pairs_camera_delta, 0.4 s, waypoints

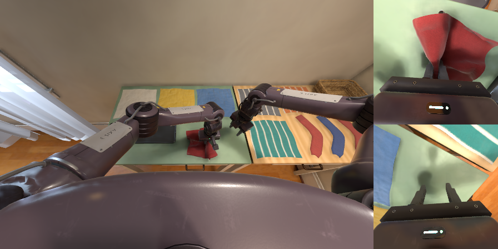R 281 31 725, 0 50 87, 50 75 -43, 51. L 121 105 759, 0 50 87, -100 9 -5, 11. Base. Head 0 60. Camera 1508, 0 -49 -87

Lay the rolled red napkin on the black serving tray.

R: position x=+0 y=+0 z=+0 | L: position x=-10 y=-46 z=-80 rotation rx=+0.4 ry=+6.5 rz=+11.4 grip=-3 | head pan=+0.0 tilt=-0.1
